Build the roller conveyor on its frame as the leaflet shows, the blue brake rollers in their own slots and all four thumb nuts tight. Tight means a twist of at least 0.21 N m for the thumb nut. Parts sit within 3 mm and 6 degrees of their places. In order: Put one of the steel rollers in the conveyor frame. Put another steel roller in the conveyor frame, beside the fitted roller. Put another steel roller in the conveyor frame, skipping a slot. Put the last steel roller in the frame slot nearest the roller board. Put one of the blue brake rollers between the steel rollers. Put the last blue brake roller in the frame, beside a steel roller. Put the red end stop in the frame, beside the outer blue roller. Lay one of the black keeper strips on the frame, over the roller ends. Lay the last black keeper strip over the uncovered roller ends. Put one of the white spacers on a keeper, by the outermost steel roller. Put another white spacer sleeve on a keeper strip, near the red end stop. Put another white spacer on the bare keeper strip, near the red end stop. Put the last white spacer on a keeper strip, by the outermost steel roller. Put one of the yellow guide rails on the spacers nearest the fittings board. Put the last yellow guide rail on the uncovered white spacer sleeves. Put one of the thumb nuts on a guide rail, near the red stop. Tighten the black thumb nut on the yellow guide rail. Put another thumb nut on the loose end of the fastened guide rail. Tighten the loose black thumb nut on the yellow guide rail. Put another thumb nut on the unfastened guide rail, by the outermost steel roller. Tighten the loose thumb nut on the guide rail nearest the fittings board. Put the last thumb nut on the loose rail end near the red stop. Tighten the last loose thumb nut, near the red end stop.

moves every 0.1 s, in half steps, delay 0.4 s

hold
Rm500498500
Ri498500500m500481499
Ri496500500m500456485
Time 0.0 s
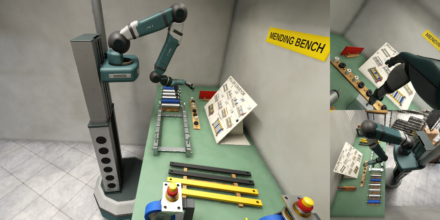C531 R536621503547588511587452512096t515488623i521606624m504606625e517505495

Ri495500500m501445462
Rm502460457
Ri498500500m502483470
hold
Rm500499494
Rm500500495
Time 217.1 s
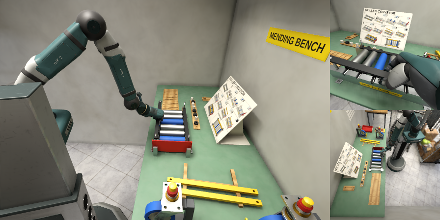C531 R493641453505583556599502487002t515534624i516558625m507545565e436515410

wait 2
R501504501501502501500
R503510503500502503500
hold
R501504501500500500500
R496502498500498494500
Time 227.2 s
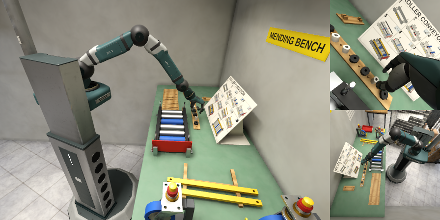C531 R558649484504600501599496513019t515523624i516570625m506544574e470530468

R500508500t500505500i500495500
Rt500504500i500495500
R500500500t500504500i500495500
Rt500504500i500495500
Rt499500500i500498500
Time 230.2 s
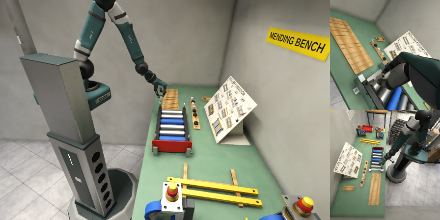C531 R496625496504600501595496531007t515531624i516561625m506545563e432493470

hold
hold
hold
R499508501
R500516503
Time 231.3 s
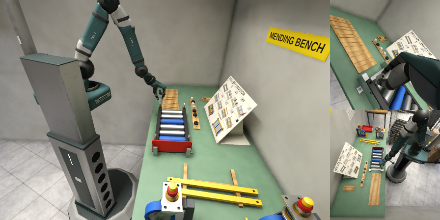C531 R495629497504600501595496532007t515531624i516561625m506545563e436496472

R500502500
R500508500
R500516500
R501520501
R500520500
R500512500
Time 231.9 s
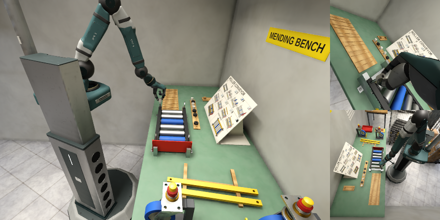C531 R495630497504600501595496532007t515531624i516561625m506545563e437496473

hold
hold
R500510500
R500520500
R500528500
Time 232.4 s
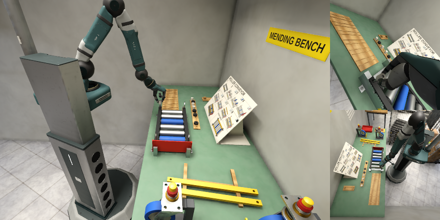C531 R495634497504600501595496532007t515531624i516561625m506545563e441499474

R500532500
R500528500
R500518500
R500508500
R500502500
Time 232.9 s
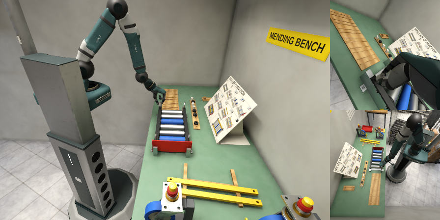C531 R495638497504600501595496532007t515531624i516561625m506545563e444501475

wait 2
Rt500504499i500497499
Rt500499500i500499500
Rt500498500i500502500
Rt500496500i500504500
Ri500503500
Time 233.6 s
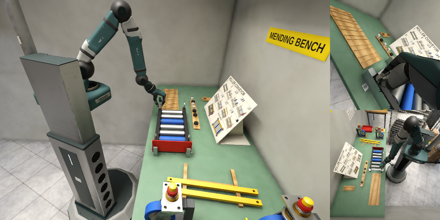C531 R495642497504600501595496532007t515531624i516561625m506545563e448505476

Rt500499500i500503500m500500502
Rm500501504
Rt500499500m500500505
Rt500499500i500501500m500498507
Rm500498506
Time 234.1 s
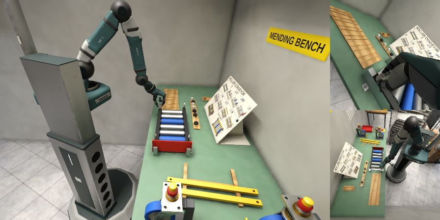C531 R495642497504600501595496532012t515528624i515564625m506545563e448505476

Rm500500502
Rm500500503
Rm500500503
R500492500m500500504
R500480500
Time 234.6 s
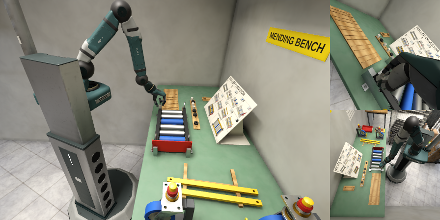C531 R495642497504600501595496532013t515527624i516567625m506544570e448505476

R500460500t500496500i499503500m500501502
R499438501500500503500m499500500
R508430512i500503500m500500499
R522440529500496503500
R543462548500494503500
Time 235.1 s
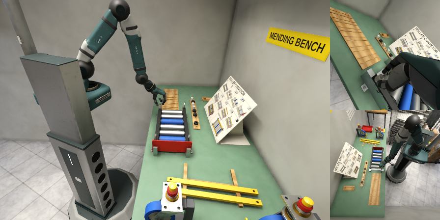C531 R495639497504600502595496532014t515527624i516567625m506543575e446503476

R563484567500492503500
R575500575501492501500
R583510578500492500500
R586518576501492499500
R586522576501494499500
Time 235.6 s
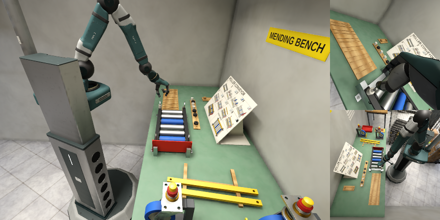C531 R499626502502600502594498534019t515523624i515570625m506544574e435495474

R587524574501494499500
R587524574500494497500
R587524574502494496500
R587522574502494496500
R587522574
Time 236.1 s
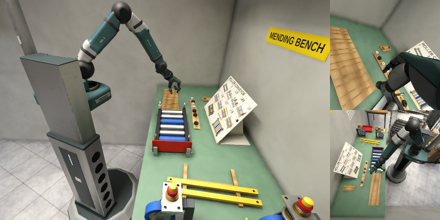C531 R523629523500600502591499541019t515523624i515570625m506544574e447506483

R589520573500496497500
R585522569500496497500
R572526561500496497500
R553532547502496496500
R532532528
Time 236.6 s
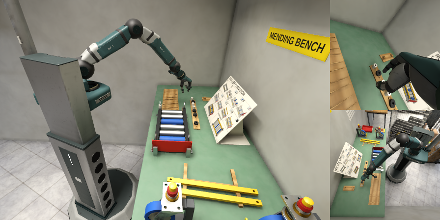C531 R543634541501600502589498545019t515523624i515570625m506544574e459524492

R517524512500498497500
R506512503
hold
hold
hold
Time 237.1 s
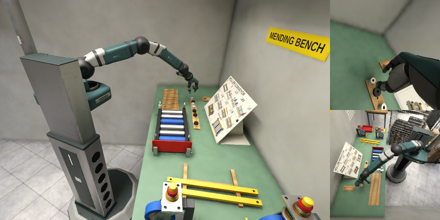C531 R559642555503600502587497549019t515523624i515571625m506544574e467546498

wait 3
R500524500
R500548500
R500556500
R501546501
R500534500
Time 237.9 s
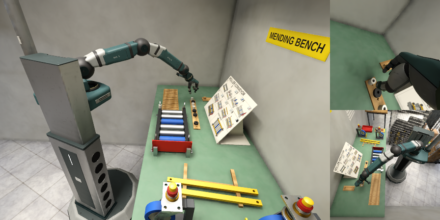C531 R560643555503600502587496549019t515523624i515571625m506544574e467548499

R500528500t500505500i499495500
R503516500
R500510500i500495500
R500502500t500504500i501494500
Ri501494500
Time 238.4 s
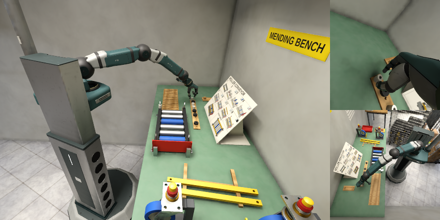C531 R560654555503600502587497549019t515523624i515571625m506544574e469557500

Rt500503500i500494500
Rt500503500i500494500
Ri500496499
Rt501507498i501493497m500500498
R500498500t501510497i501491496m500500497
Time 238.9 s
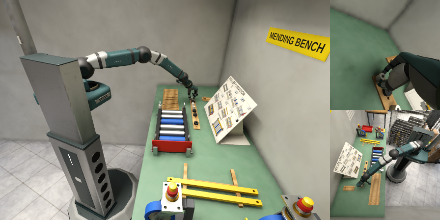C531 R560657555503600502587496549010t515529624i515563626m507544574e469560500

R500486500i501493497m500500497
R499470499t501510498i501492498m500500497
R494454494500502500500t501509498m500500497
R490444487501504501500m500500497
R475448468503506500500t501508498m500500497
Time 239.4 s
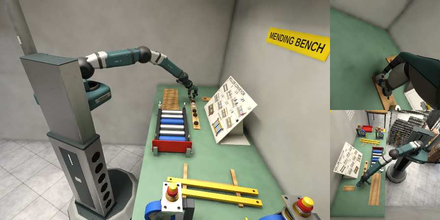C531 R560656555503600502587496549007t515530624i516559625m507544572e469559500

R459458445504508502500
R442468425503512503500m500500497
R436474415503512503500m500500497
R434480411503512503500m500500497
R434482408501512501500m500501498
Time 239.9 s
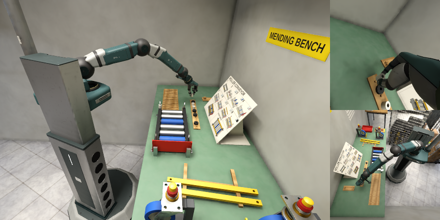C531 R558646552503600503588496547006t515531624i516560626m507544568e467546498

R439482404500514503500
R442484401500514503500
R446484400500514503500
R447484398500516503500
R449484397500516503500
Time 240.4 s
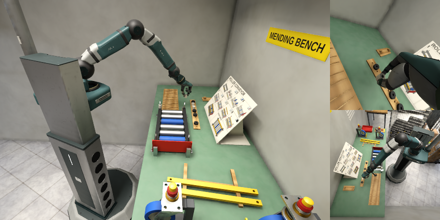C531 R544639533503600506592495538006t515531624i516560626m507544564e460523488

R450486396499518501500
R453486396499518501500
R454486394499520501500
R456484393499520501500
R457484391499520501500
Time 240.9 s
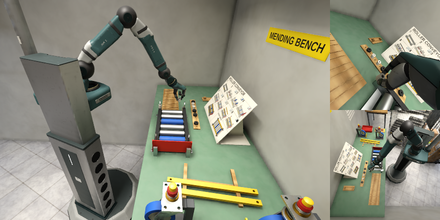C531 R528634506503600506597496524007t515531624i516560626m507545563e453509477

R459486393497522500500
R460486392497522500500
R459486390499524501500
R460486389499526501500
R462486387497526500500
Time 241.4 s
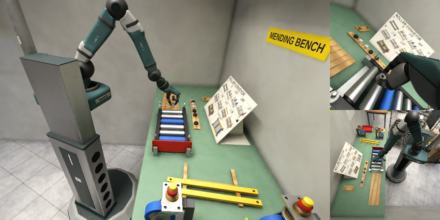C531 R516630479503600505600496507007t515531624i516560626m507545563e446501465

R463486389496526501500
R462486387496526501500
R463486386496526501500
R465488385496526501500
R467490387496526501500
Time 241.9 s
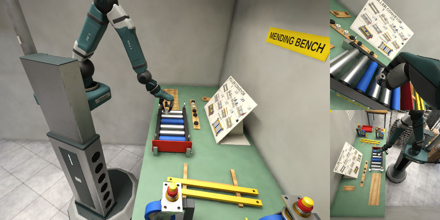C531 R507627455504600504599496488007t515531624i516560626m507545563e438495454

R470498396497524503500
R472504410497520503500
R482514434497514500500
R490520460497508500500
R495516480
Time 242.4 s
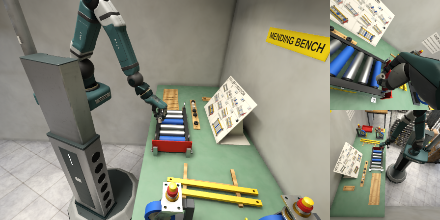C531 R497623425504600500593496463007t515531624i516560626m507545563e430493445

hold
hold
hold
hold
hold
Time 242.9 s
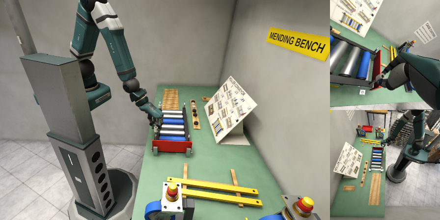C531 R493626411503600498588496453007t515531624i516560626m507545563e432494439

hold
R500506500501500501500
R501514499
R501518499501502501500
R500514500
R500508500
hold
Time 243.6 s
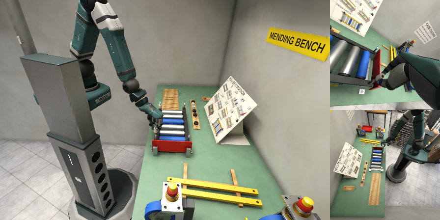C531 R493627411503600498588497453007t515531624i516560626m507545563e432495438

hold
hold
R500508500
R500516500
R500520500
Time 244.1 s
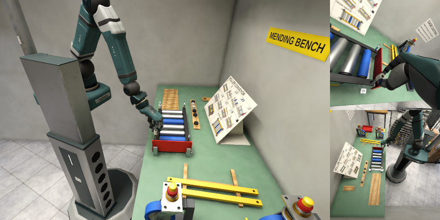C531 R493630410502600499588498453007t515531624i516560626m507545563e435497437

R500518500
R499512501
hold
hold
hold
R500510500
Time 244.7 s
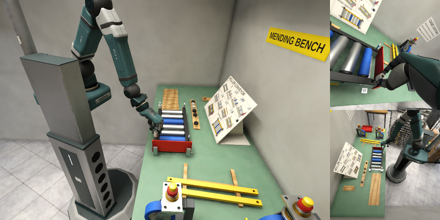C531 R493633410502600499588498453007t515531624i516560626m507545563e438499435

R500520500
R500530500
R500532500
R500526500
R500518500
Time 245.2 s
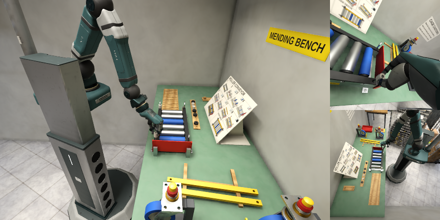C531 R493635410502600499588497453007t515531624i516560626m507545563e439500435

R500510500
hold
hold
hold
Rt501504499i501496499
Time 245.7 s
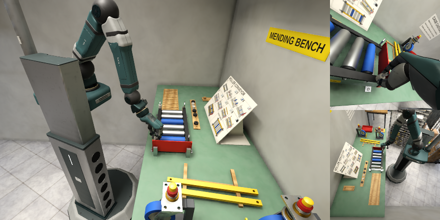C531 R493641410502600499588498453007t515531624i516560626m507545563e444504432

Rt500501500i500499500
Rt500498500i500502500
Rt500496500i499504500
Rt500496500i499504500
Ri499505500m500500501
Rt501500500i500503500m500498504
Rt500501500m500499503
Rm499499507
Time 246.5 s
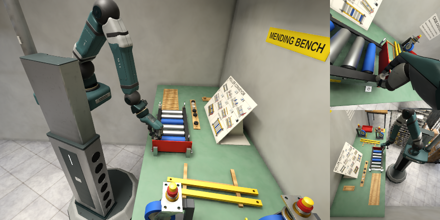C531 R493642410502600499588498453012t515528624i515563626m507545563e444505432

Rm499500505
Rm500500503
Rm500500502
Rm500500502
Rm500500502
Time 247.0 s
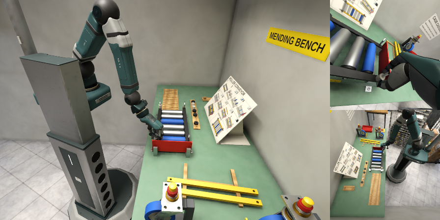C531 R493642410502600499588498453013t515527624i515567626m506543569e444505432

Rm500500502
R500492500
R500480500
R500464503t500496500i500503499m500501501
R503448509500498500500
R512446522501494501500
R526458542501488501500
R542472565503484500500
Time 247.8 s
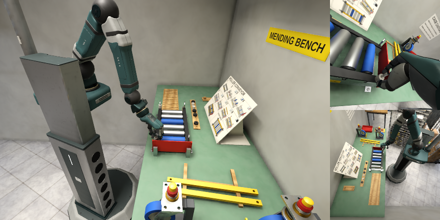C531 R493640410502600499588498453013t515527624i515567626m506543573e443503432

R555482581503480500500
R560488589503478500500
R563490595503476500500
R564492596503476500500
R566490595503478500500
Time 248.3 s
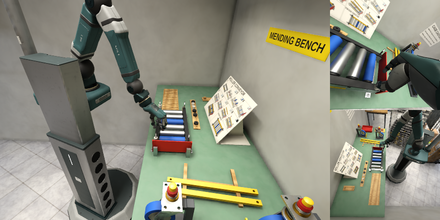C531 R497629418502600500591498459019t515523624i515570625m506544574e436496441

R566492595503478500500
R566492595503478500500
R566492595501480499500
R564492594501482499500
R564492594501482499500
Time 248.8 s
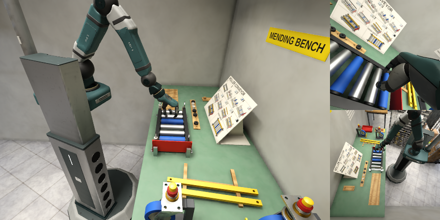C531 R511627439501600502597499477019t515523624i515570625m506544574e441497450

R566492592501482499500
R566494595501482499500
R563498595501482499500
R560506595500482497500
R557512595500482497500
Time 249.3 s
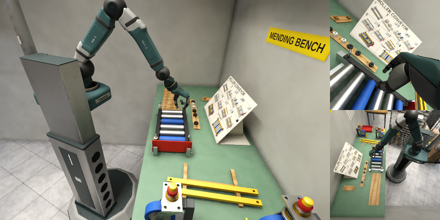C531 R530624464500600504600500497019t515523624i515570625m506544574e447502459

R551518597500484497500
R547524599500484497500
R541534599500484497500
R536544596499482499500
R529550586499484496500
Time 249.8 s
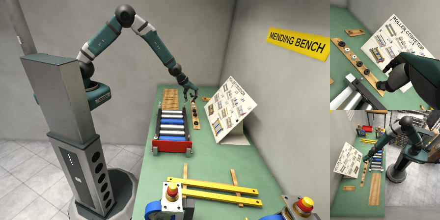C531 R546625488500600503599499513019t515523624i515570625m506544574e456510469

R522552573499486496500
R514548553499488496500
R508538531499492496500
R504524513
R501510504
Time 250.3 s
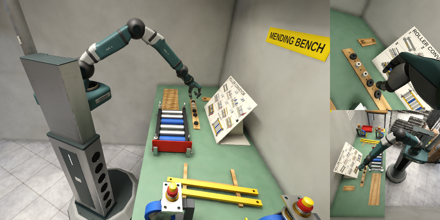C531 R555633510501600502596499526019t515523624i515570625m506544574e465525480

hold
hold
hold
hold
hold
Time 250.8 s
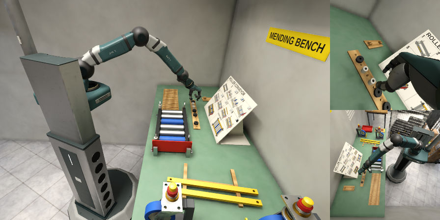C531 R558642520504600501594496533019t515523624i515570625m506544574e468533484

hold
R500526500
R500550500
R500556500
R501546501
R500536500
R500528500t500506500i500496500
R500518500
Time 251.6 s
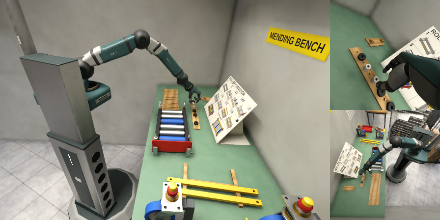C531 R558649520504600501594496533019t515523624i515570625m506544574e469536484

Rt500506500
R500502500t500505500i500496500
Rt500504500
Rt500504500i500496500
Rt500502500i500496500
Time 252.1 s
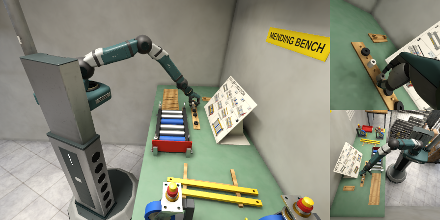C531 R558657520504600502594496533013t515528624i515567625m506544574e472543485

Rt500503499i500497499
Rt501507498i501494498m500500497
R500498500
R500486500t501508498i501494499m500500497
R500470500m500500497
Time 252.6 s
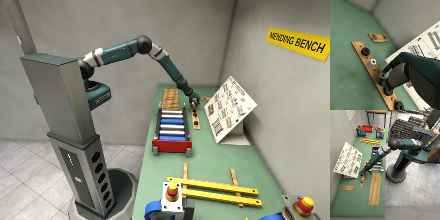C531 R558657520504600502594496533007t515532625i515563626m506544574e472543485

R499452496t501507498m500500497
R498442486500502500500m500500497
R494444459501508501500
R488456429501512501500i501493498m500500497
R485468406500516503500
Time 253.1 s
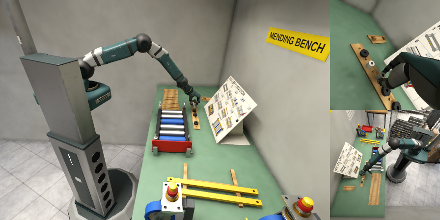C531 R559654520504600502594496533006t515533624i515563625m506544571e471541485

R483474395500516503500m500500497
R480478389500518500500
R479478388500518500500i501493498m500501498
R477480389500518500500
R477480389499518501500
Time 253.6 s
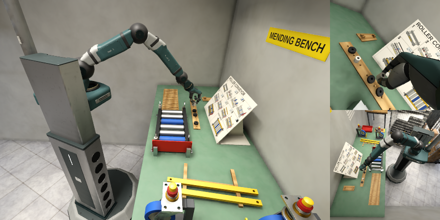C531 R556642507503600502597496526006t515533624i516563625m507544566e467528478

R474480389499518501500
R473480388499520501500
R472480386500520500500
R472480386500520500500
R470480388499520501500
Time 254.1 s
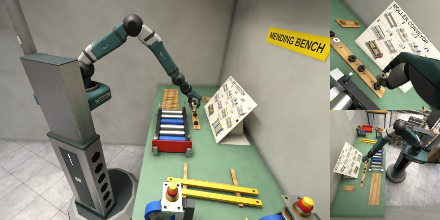C531 R550636476503600501600496508006t515533624i516563625m507545564e463518466

R472480389499520501500
R473478388497520500500
R473478388497520500500
R472476389499520501500
R472478392499520501500
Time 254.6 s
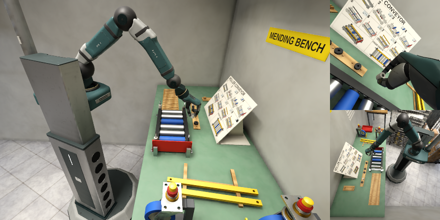C531 R543630448504600500599496490006t515533624i516563625m507545564e457511453

R476484399500520500500
R478494413500518500500
R486508439500512500500
R491518464
R496516484500502500500
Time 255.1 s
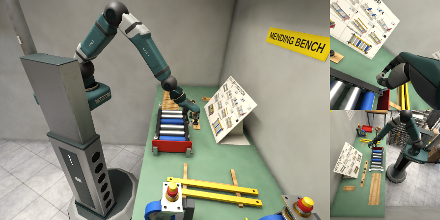C531 R537625421503600499596496472006t515533624i516563625m507545564e451507443

hold
R499500499499500499500
hold
hold
hold
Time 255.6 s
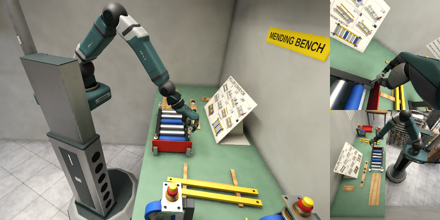C531 R534627410503600499593497465006t515533624i516563625m507545564e451508437

hold
R500506500500502500500
R499514499501502499500
R499516499
R500514500
hold
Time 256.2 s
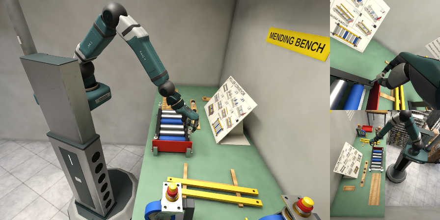C531 R534627410504600498593496465006t515533624i516563625m507545564e451508437

hold
hold
R500508500
R500516500
R500522500
